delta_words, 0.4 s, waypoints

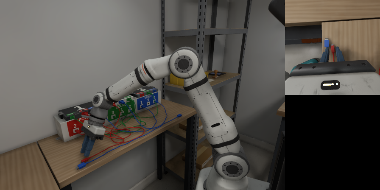R -260 437 599, -36 87 -35, -69 0 72, 22. Camera 481, -1 31 95, 100 5 0

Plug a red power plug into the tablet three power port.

R down 29 ccw 2
